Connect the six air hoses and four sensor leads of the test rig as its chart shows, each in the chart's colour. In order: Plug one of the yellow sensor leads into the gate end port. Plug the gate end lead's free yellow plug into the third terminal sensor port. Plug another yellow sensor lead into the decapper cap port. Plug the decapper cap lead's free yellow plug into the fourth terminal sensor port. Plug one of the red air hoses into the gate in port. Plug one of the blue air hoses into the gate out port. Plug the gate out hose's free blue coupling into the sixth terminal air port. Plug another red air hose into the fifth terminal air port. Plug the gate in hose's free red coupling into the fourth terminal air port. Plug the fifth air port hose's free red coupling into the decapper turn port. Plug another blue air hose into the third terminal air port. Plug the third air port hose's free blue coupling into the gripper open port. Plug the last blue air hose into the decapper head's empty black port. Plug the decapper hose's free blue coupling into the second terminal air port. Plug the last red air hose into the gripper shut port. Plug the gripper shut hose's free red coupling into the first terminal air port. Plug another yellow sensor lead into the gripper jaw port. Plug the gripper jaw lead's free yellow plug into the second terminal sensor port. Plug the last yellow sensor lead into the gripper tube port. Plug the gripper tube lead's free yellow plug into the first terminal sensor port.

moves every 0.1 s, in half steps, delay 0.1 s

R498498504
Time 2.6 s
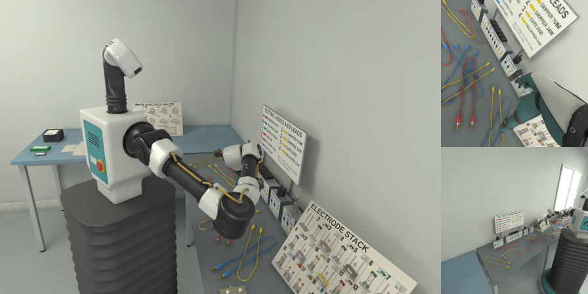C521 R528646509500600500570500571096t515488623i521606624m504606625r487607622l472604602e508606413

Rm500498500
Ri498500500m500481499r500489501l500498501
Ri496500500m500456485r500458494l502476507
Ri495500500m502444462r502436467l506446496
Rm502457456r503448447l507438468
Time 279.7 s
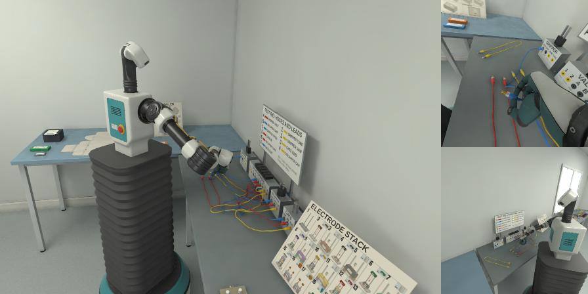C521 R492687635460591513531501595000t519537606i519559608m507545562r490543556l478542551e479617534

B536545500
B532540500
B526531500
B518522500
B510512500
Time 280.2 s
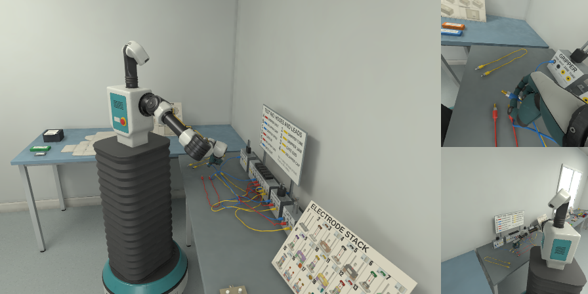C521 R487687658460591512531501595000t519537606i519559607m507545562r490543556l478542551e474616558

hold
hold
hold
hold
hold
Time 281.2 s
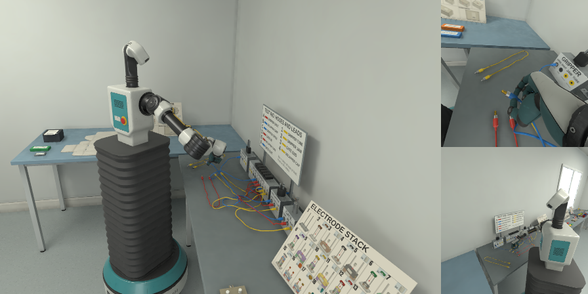C521 R487687659460591513531500595000t519537605i519559607m507545562r490543556l478542551e474616559

R500498502
R510498502496506498500
R522498497490514496500
R536498493484528495500
R544498488480542493500
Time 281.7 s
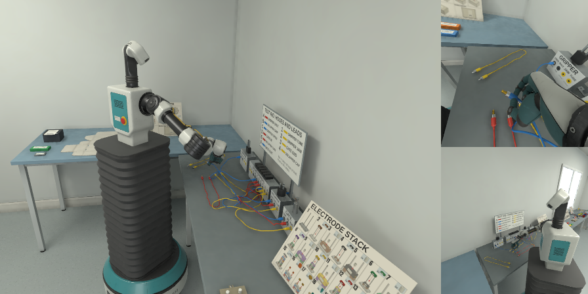C521 R490687658462592512537504593000t519537605i519559607m507545562r490543556l478542551e474615558

R552498488482558491500
R554500486486568489500
R555500482491576484500
R555498476497578482500
R555496470501580480500
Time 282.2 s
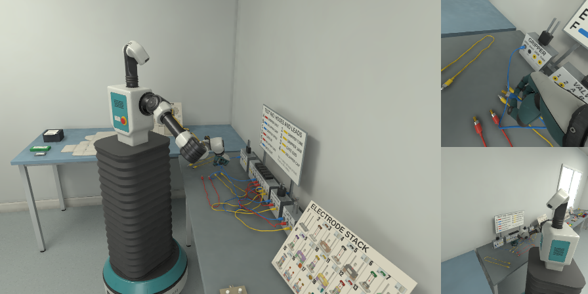C521 R505687654479596518582507556000t519537605i519559608m507545562r490543556l478542551e465625557

R555498464505580480500
R555498460507580478500
R554498456507580478500
R550500454507578478500
R550504452507578478500
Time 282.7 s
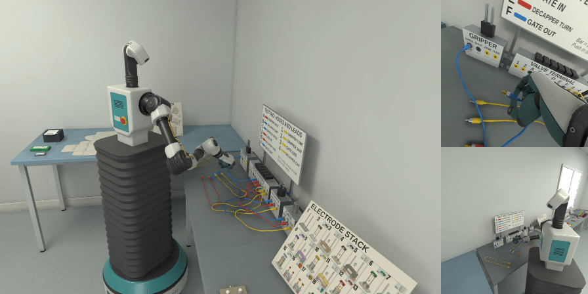C521 R518687645508596527600491501000t519537605i519559608m507545562r490543556l478542551e449643562

R548508452505580478500
R546512456503580478500
R545518462499580480500
R543522470495580480500
R543526480493580482500
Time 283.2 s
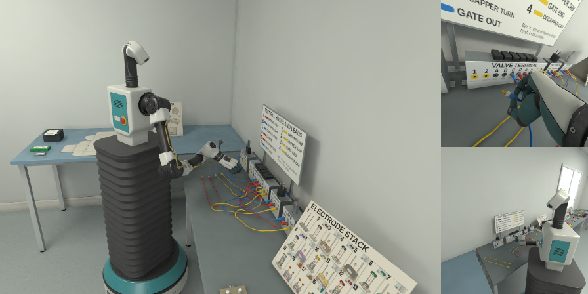C521 R531689634540591515577476441000t519537605i519559608m507545562r490543556l478542551e440660583

R544528490492576486500t501519488i504479486
R544524500492564490500
R542520505492552492500
R536516507494538494500
R530512507496526496500
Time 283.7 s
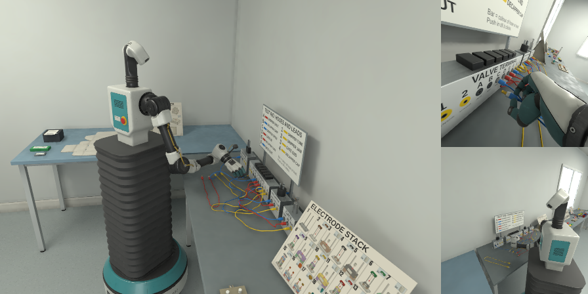C521 R543696631549586483530465411000t519537606i519558608m507545562r490543556l478542551e449663611

R520508505498514498500
R512504504500508500500
R506500502
hold
Rt502521486
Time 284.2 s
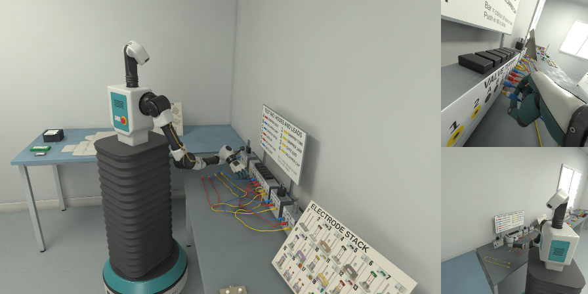C521 R546698632547585479523465409000t519537606i519558608m507545562r490543556l478542551e453661617

R498498500
hold
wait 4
R498496498
hold
hold
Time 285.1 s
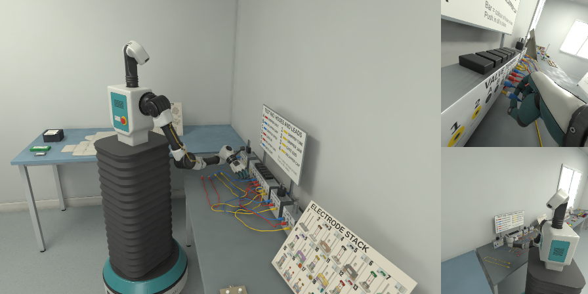C521 R546698631547585479524465410000t519537606i519558608m507545562r490543556l478542551e453661616

hold
R502494504500502498500
R504492508498504498500
R508492508
R510494506500502500500
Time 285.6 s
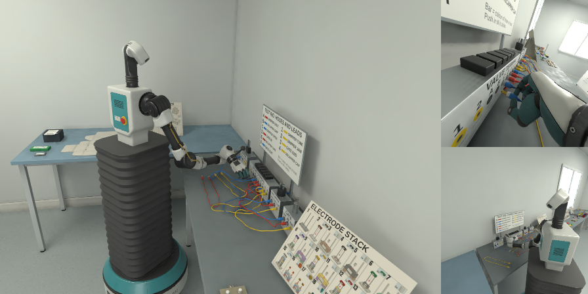C521 R547697632548585477522464409000t519537606i519558608m507545562r490543556l478542551e454661618

R510496502
R508496502
R508494502
R508492504500502498500
R510490506500508496500
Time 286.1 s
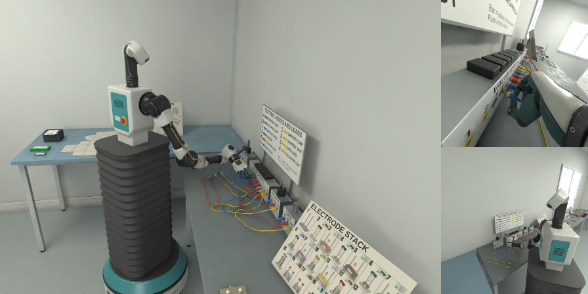C521 R550697633547585477521464409000t518537606i519558608m507545562r490543556l478542551e456660620

R512490508502516492500
R518490507502522490500
R520492507502522490500
R522494507502520492500
R522494507502516494500
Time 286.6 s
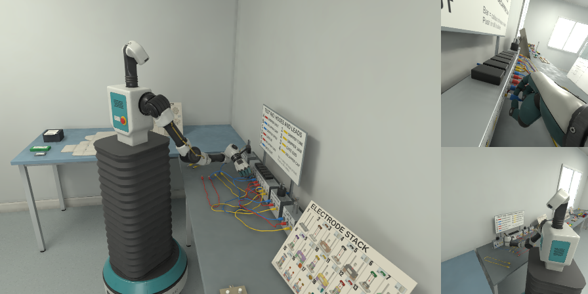C521 R552696634548582471505464407000t514537606i518559608m507545562r490543556l478542551e461656629

R520492507
hold
R514494505502500498500
Ri505478484
R514494504
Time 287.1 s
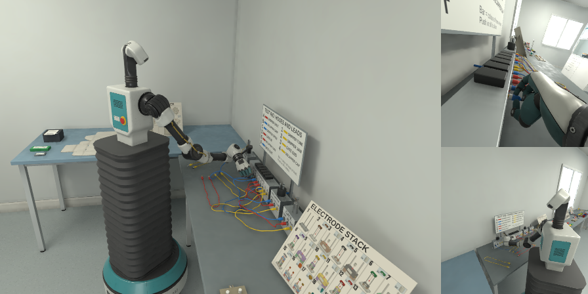C521 R553696634548582469501464407000t512538605i518559609m507545562r490543556l478542551e463654631

hold
R514492504500500498500
hold
hold
hold
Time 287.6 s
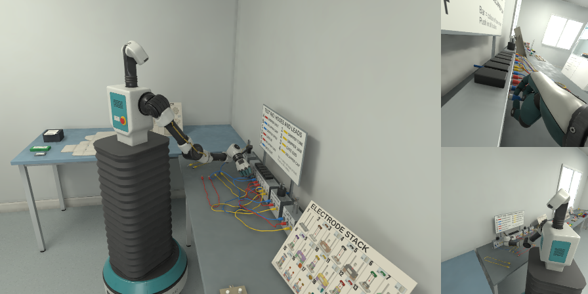C521 R553696634548582469500464407000t512538605i518559609m507545562r490543556l478542551e463654631

R516490503500496500500
R520488503500492502500
R520488503500492502500
R518488505
R516490507
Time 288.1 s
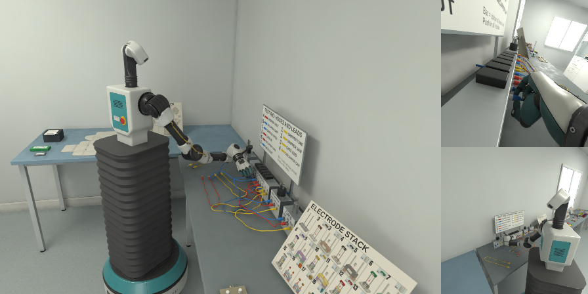C521 R554696634548583470505464407000t511538605i518559609m507545562r490543556l478542551e463654630

R516490509
hold
R510492504
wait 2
R512492504
R514492504500498498500
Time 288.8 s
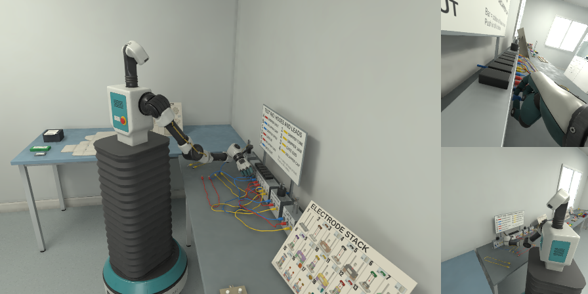C521 R554696634548583470505464407000t512538605i518559609m507545562r490543556l478542551e464654631

R508494502500490502500
R502494498500480504500
R496496494498476508500
R490498494498478508500t506516491i504483489
R494498496498486506500t501506497i501494497
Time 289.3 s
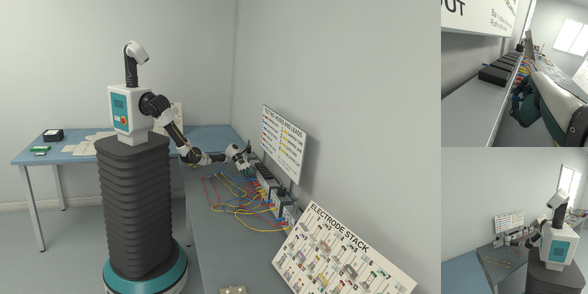C521 R554696634548585477520464409000t515537606i518558609m507545562r490543556l478542551e460657624

R498498498500494502500t498499499i500501500
R500498498t497497500i499504500
Rt498496500i499506500
R500498498t501494501i499506500m500499505r500498504l501498503
R498496500t503494501i500503499m500498507r500499503l500499503
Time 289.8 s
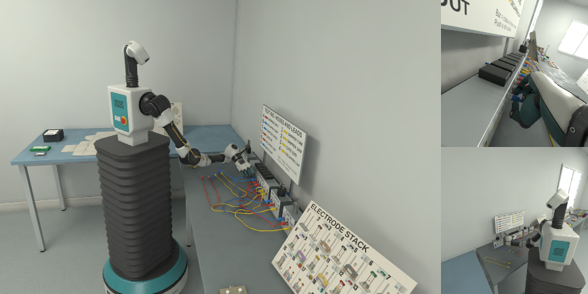C521 R554696634547585477521464409007t513532606i517564609m507545563r490543556l478542551e460658623

R496492502t504496501m500499509r500498507l501498506
R494486504t503500500r500500504l500499503
R492478506i500499500m500500505r500499503l500500502
R488470508500498500500t501499500i500501500r500500502l501499503
R478468509500496500500r500500502
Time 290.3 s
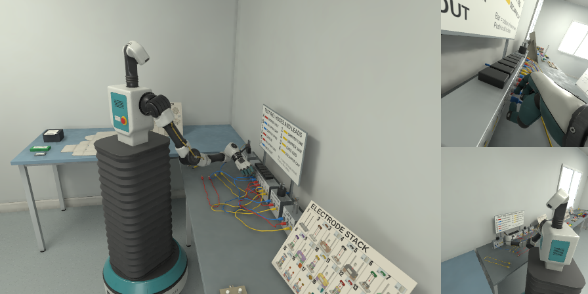C521 R553693635548585477521464409010t517529606i518564608m507543573r490541563l478540557e459658622

R468470505502492500500r500500502
R454472504504482502500r500500502l500500501
R442474504508470502500
R424480505510456504500r500499501l500500501
R408486505512446506500r500499501
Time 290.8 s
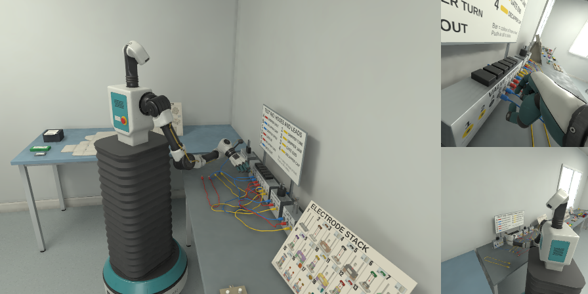C521 R542687637549586491539468413012t517528606i518566608m507543574r490541565l478539559e449663610

R394492506512438508500
R386494506512432510500
R384498508512430512500
R382500510512430514500
R384502512510430514500
